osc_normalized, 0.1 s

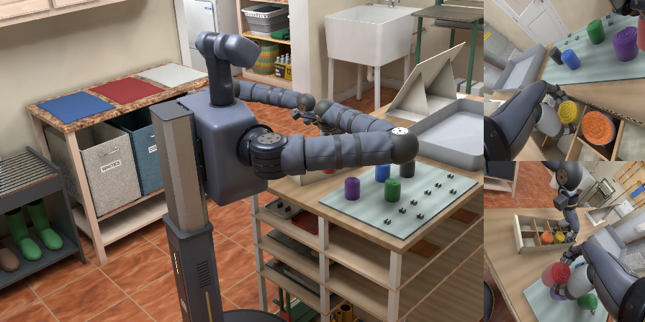R 414 -17 175, 0 0 -100, 75 66 0, 46, tips 15 15 124, 24 77 125, 6 76 125, -10 42 56, -22 42 51. L 545 125 77, 0 0 -100, -74 67 0, 46, tips 15 -16 124, 24 -77 125, 6 -77 125, -10 -43 56, -22 -42 51. Base. Camera -542 -1297 973, 39 80 -45, 87 -48 -9

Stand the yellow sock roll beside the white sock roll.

[0.000, 0.000, 0.000, 0.000, 0.000, 0.000, 0.34, 0.000, 0.000, 0.000, 0.000, 0.000, 0.000, 0.000, 0.000, 0.000, 0.000, 0.000, 0.000, 0.000, 0.000, 0.000, 0.000, 0.000, 0.000, 0.000, 0.000, 0.000, 0.07, 0.000, 0.032, 0.003, 0.000, -0.019, 0.003, 0.000, -0.019, 0.003, 0.000, 0.000, 0.000, 0.000, 0.000, 0.000, 0.000, 0.000, 0.000]
